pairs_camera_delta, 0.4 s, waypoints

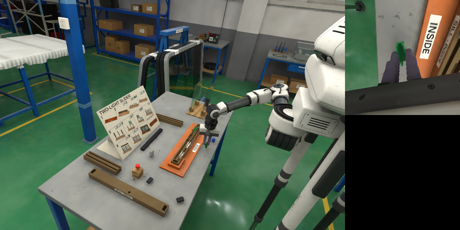R 206 169 1180, -8 84 53, -99 -12 5, 13. Base. Camera 804, 9 -85 -53

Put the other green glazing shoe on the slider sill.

position x=-65 y=-64 z=+26 rotation rx=+0.8 ry=+15.0 rz=+3.7 grip=-13 | base forward=+0 left=+0 turn_left=+0.0
